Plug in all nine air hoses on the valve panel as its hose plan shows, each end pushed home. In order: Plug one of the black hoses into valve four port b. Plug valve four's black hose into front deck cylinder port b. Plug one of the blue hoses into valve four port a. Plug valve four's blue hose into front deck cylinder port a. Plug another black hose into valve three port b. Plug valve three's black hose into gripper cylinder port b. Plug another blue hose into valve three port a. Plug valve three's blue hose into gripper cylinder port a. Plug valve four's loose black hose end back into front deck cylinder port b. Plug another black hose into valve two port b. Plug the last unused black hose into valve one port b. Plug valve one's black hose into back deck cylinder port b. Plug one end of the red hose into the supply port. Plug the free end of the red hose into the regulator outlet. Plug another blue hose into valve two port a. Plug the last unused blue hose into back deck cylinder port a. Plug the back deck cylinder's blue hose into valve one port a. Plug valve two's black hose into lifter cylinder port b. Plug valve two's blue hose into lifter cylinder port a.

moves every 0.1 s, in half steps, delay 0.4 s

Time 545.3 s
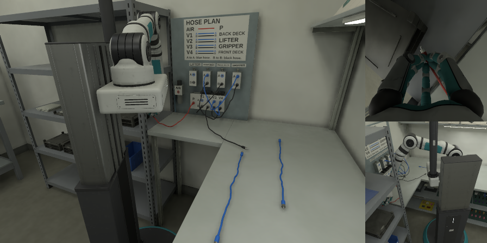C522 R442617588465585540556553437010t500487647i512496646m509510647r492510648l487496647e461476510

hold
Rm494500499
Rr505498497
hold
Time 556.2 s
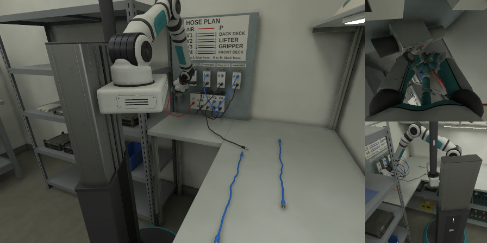C522 R487584604471562573436545437010t500487646i513496647m508510647r492511647l488496647e483463500

R500500497524526491500
R497500498524524491500
R498500499524524491500m487497494r513494492
R500500500524526491500
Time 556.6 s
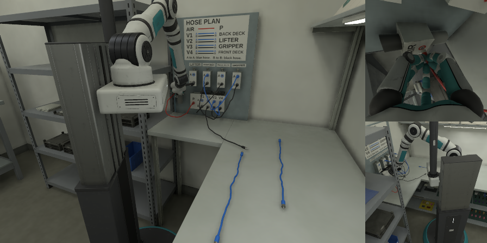C522 R487584604488550586431558457010t500487646i513496647m508511647r493511647l488496647e479464502

R499498502522522491500
R500498503513514492500
R503496502507506498500
Rr513493493
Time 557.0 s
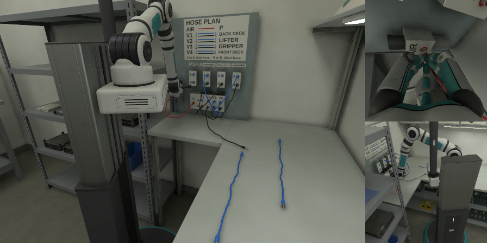C522 R486584603508534594430568481010t500487646i513496647m508511647r493512647l488496647e473469506

hold
hold
Rr513492492
hold
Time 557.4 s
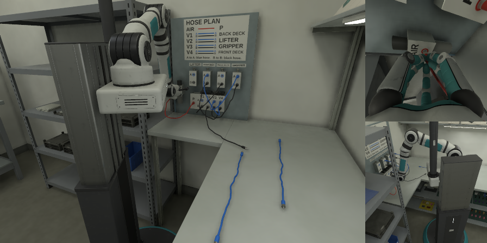C522 R486584603517527595431572492010t500487646i513496647m508511646r493512647l488496647e470472508

R505496506m487497495
R508494509
R509492512
R510492513r513491492
R510494513
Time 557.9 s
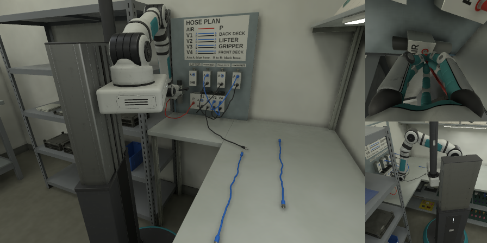C522 R486584603517527595431572492010t500487646i513496647m508511646r493512647l488496647e470472508

hold
R506492512
hold
Rr513491492
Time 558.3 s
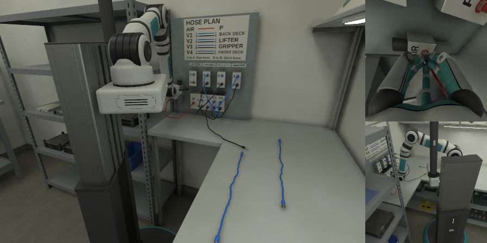C522 R487584604516527595431572491010t500487646i513496647m507510646r492511647l488496647e471472508

hold
hold
R509492514
R511492518
